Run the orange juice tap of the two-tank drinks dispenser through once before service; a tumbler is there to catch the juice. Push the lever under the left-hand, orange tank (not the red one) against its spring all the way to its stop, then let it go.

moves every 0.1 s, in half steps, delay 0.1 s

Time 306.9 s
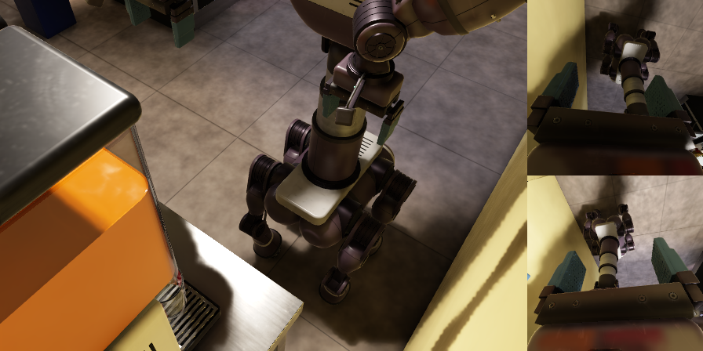C552 R460620424500600500420500561094e419592498 L542643388499600500420500561094e610542388

hold
L488506498496498502500e488502496
L470512493490496504500e470508489
L444524486482494505500e445516480
L419532479474492509500e423526474
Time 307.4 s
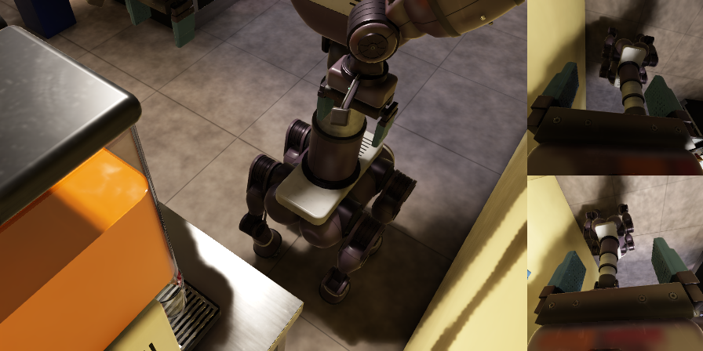C552 R460620424500600500420500561094e419592498 L537645387498600494419502559094e604544386

L405538473470488513500e409536471
L401538471466486515500e409544469
L405534469464486515500e405542481
L407532467464488515500e396530501
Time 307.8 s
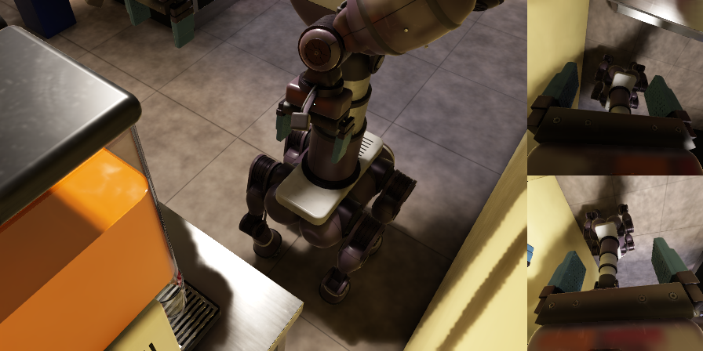C552 R460620424500600500420500561094e419592498 L518653381491595471414508550094e586552380

L411530465464488515500
L415530465464486515500
L421526463462486515500
L425524460462486515500
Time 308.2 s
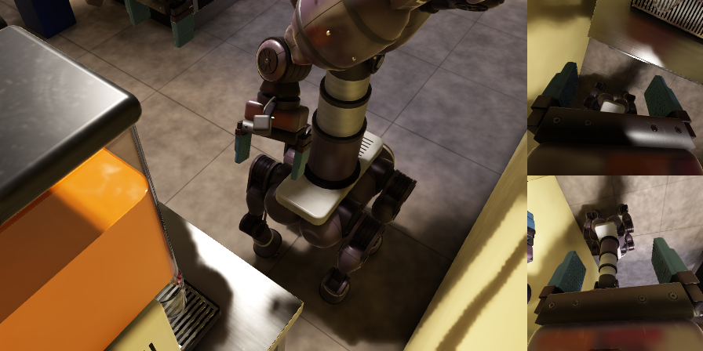C552 R460620424500600500421500561094e419592498 L501659374487584448409511540094e565557384

L429520460462486515500
L433518458462486515500
L439514458462486515500e436556508
L443514456462486513500e442562504
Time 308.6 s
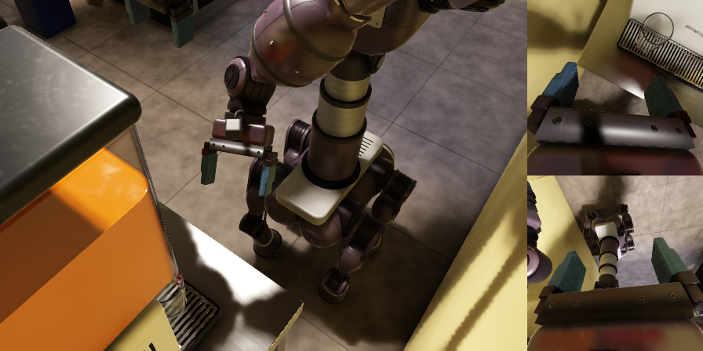C552 R460620424500600500420500561094e419592498 L488663366486567427405511528094e550566387

L447512456464486513500
L447510456462486513500
L449508460462486515500e452568508
L451508460462486515500e456578505
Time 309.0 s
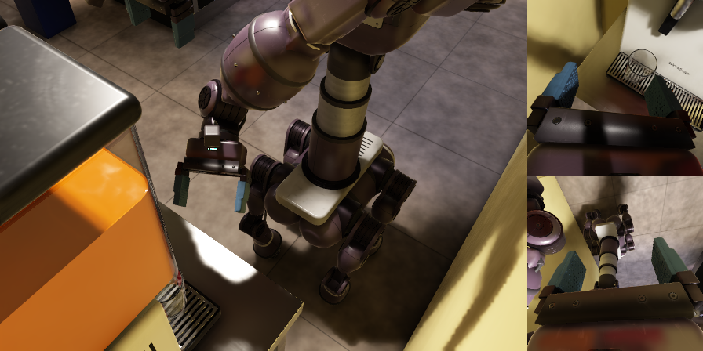C552 R460620424500600500420500561094e419592498 L477665358489545411402508517094e538578390

L451510458462486513500e456580511
L449510462462488513500e458586513
L451510472468490511500e468580511
L463510481476490509500e472570513
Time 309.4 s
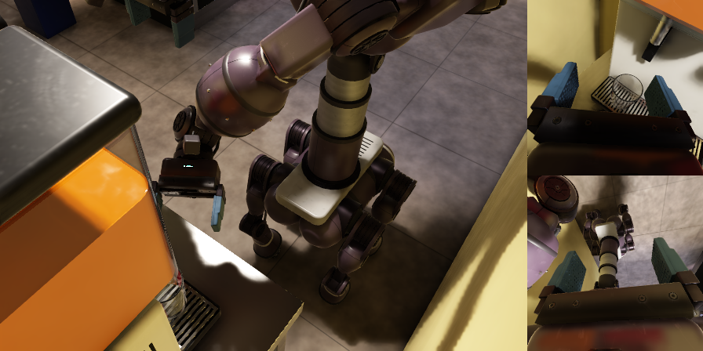C552 R460620424500600500420500561094e419592498 L467667351494521403400502507094e531595391

L476504487484494505500
L490502496
hold
hold
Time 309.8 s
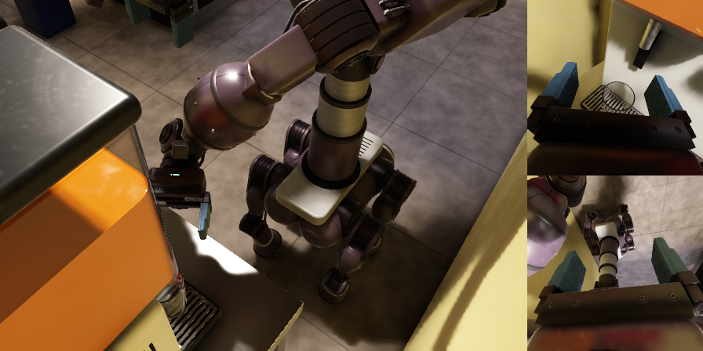C552 R460620424500600500420500561094e419592498 L464668349496514401400500504094e528600393

hold
hold
L500500496
L501502484
L499504466
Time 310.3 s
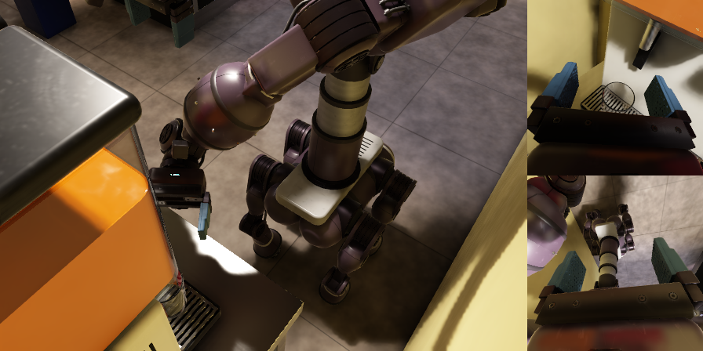C552 R460620424500600500420500561094e419592498 L464668348496514401400500504094e528601393

L498506452
L498506448498500500500
L498504452
L497502458
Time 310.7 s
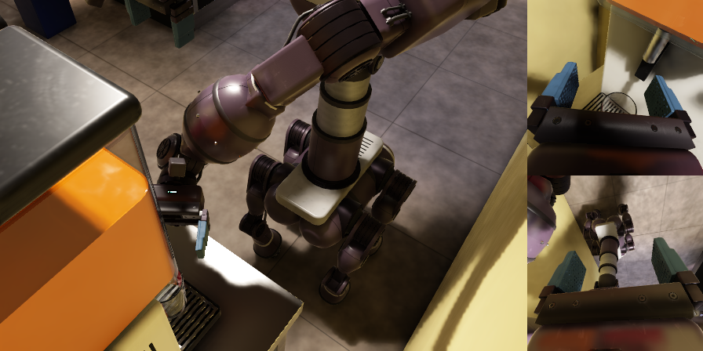C552 R460620424500600500420500561094e419592498 L464669339496513401400500504094e529604391

L493500466
L489500472500500500500
L487500480
L489500482
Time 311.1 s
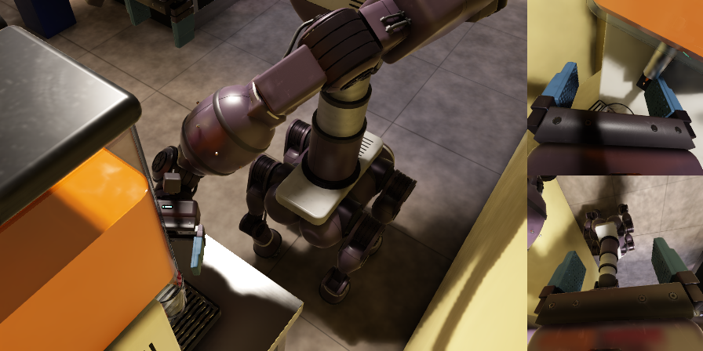C552 R460620424500600500420500561094e419592498 L462669333496513401400500504094e529607390

L490500486
L492500488
L494500490
L494500490
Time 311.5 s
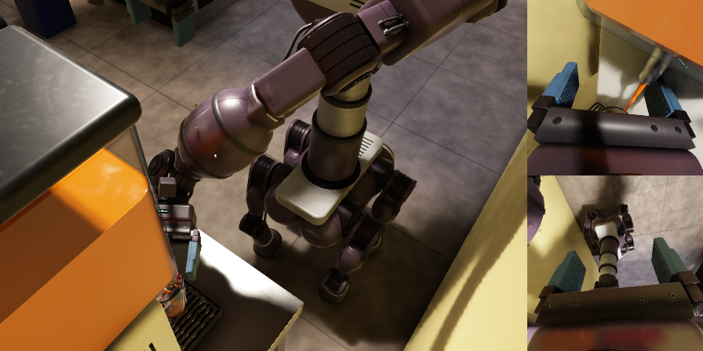C552 R460619424500600500420500561094e419592498 L461669332495513401400500505093e529609390

hold
hold
hold
hold
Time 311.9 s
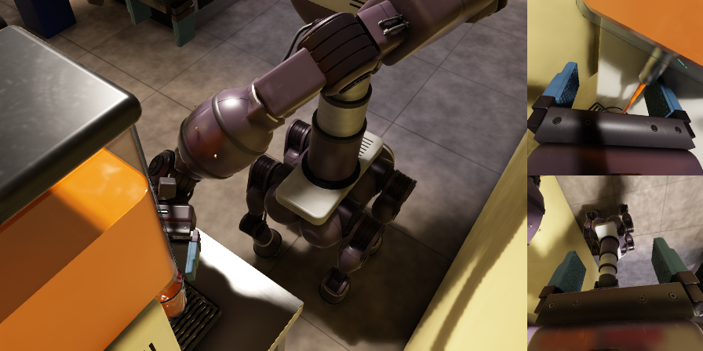C552 R460619424500600500420500561094e419592498 L461669331495513401400500505093e529609390

hold
hold
hold
hold
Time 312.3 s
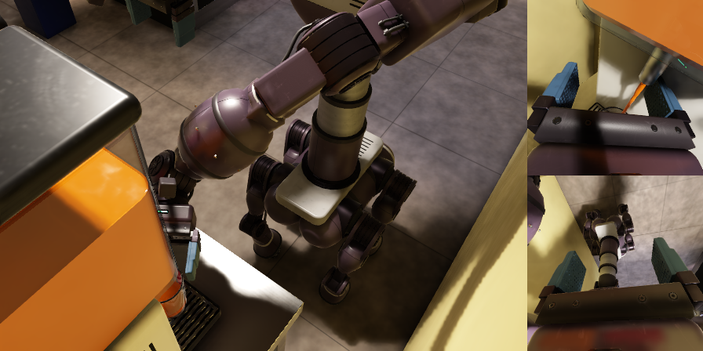C552 R460619424500600500420500561094e419592498 L461669331495513401400500505093e529609390

hold
hold
hold
L502500504
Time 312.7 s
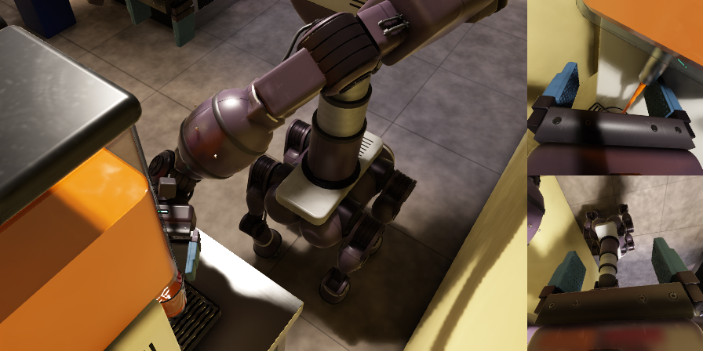C552 R460619424500600500420500561094e419592498 L461669331495513401400500505093e529609390

L509500518
L509500540
L510498560
L519498583
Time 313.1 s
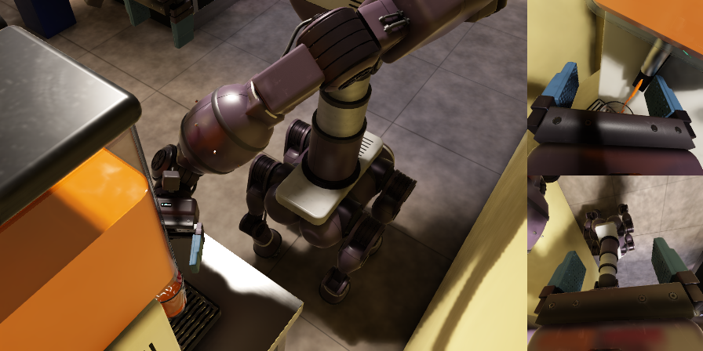C552 R460620424500600500420500561094e419592498 L462669338496513401400500504094e529605391

L533500597
L541500601
L541500597
L534498575
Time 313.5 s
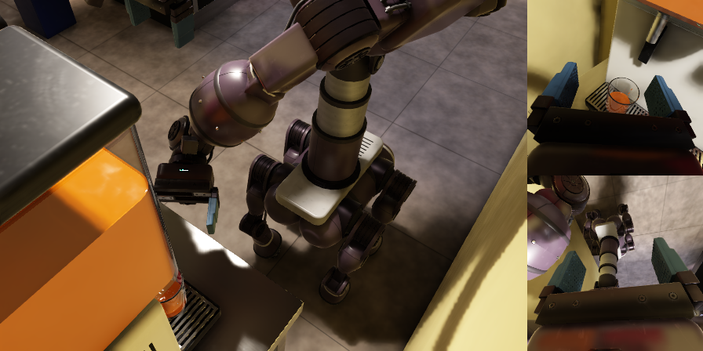C552 R460620424500600500420500561094e419592498 L469669357496514401400500504094e528598394

L522500553
L511500524
hold
hold
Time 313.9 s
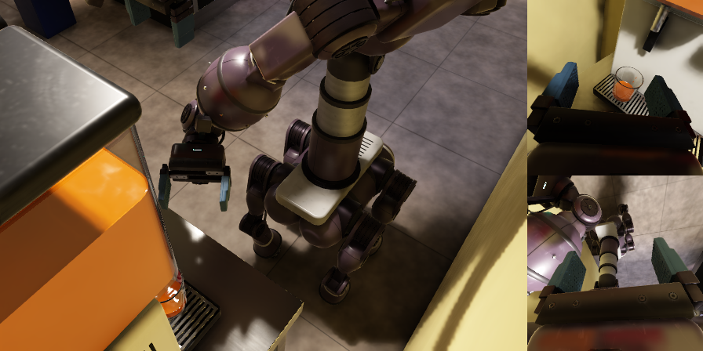C552 R460620424500600500420500561094e419592498 L472669364496514401400500504094e527596395

L500500500
hold
hold
hold
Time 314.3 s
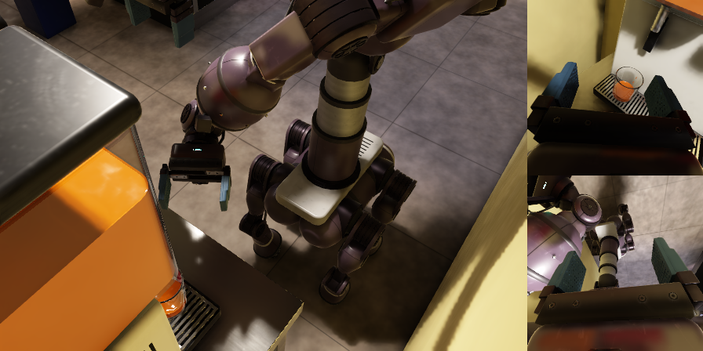C552 R460620424500600500420500561094e419592498 L472669364496514401400500504094e527596395

hold
hold
hold
hold
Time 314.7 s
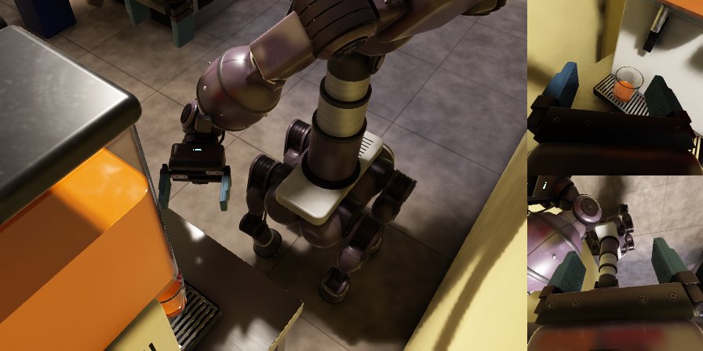C552 R460620424500600500420500561094e419592498 L472669364496514401400500504094e527596395

hold
hold
hold
hold
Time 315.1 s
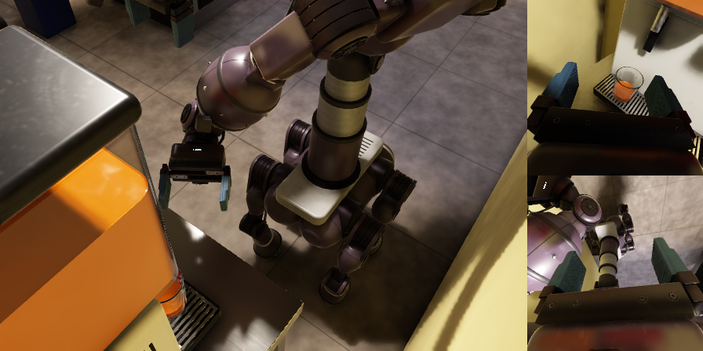C552 R460620424500600500420500561094e419592498 L472669364496514401400500504094e527596395

hold
hold
hold
hold
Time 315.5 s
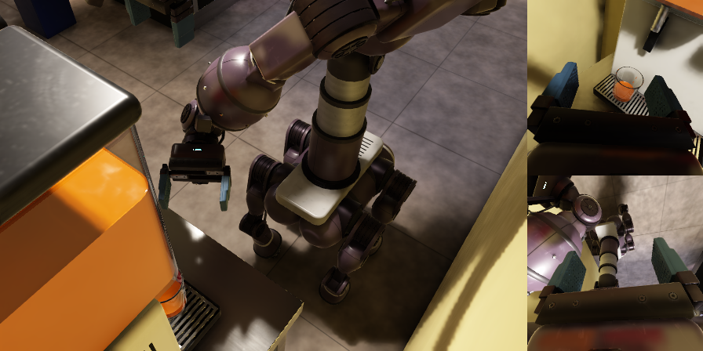C552 R460620424500600500420500561094e419592498 L472669364496514401400500504094e527596395

done
